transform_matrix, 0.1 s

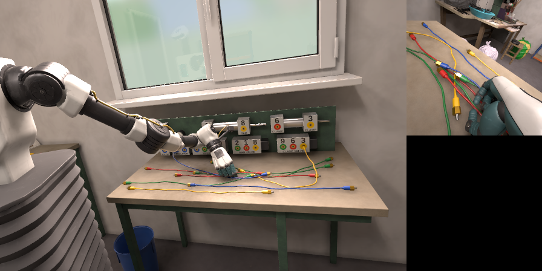R 217 -708 -4, -2 -34 -94, -100 3 1, 2, tips 18 34 106, 18 60 108, 6 43 74, -10 40 66, -22 39 59. Base. Camera -680 -501 478, 95 -10 -29, -15 -98 -14
matrix: -0.023 -1.000 -0.020 0.217 -0.940 0.029 -0.341 -0.708 0.342 0.011 -0.940 -0.004; gripper: 0.002; thumb: 0.018 0.034 0.106; index: 0.018 0.060 0.108; middle: 0.006 0.043 0.074; ring: -0.010 0.040 0.066; little: -0.022 0.039 0.059
base: 0.000 0.000 0.000

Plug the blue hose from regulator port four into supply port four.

matrix: -0.023 -1.000 -0.017 0.217 -0.940 0.028 -0.339 -0.707 0.339 0.008 -0.941 -0.006; gripper: 0.003; thumb: 0.017 0.031 0.106; index: 0.018 0.054 0.107; middle: 0.006 0.044 0.073; ring: -0.010 0.041 0.065; little: -0.021 0.040 0.059
